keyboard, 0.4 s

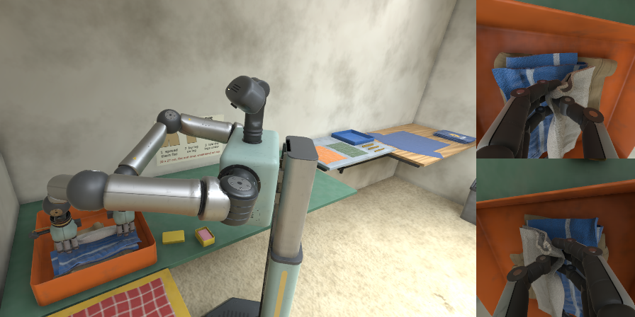R -426 743 848, -17 96 22, 51 28 -81, 2, tips 0 -5 142, 23 3 144, 0 16 148, -23 4 145. L -591 743 743, -16 96 21, -51 -27 82, 1, tips 0 3 141, 23 -1 143, 0 -15 148, -23 -4 144. Base. Camera 830, 3 42 91, 100 -7 0

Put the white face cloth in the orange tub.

R> d9 f14 s13 k1 l2 x2 L> d9 f14 s14 k1 l2 x1
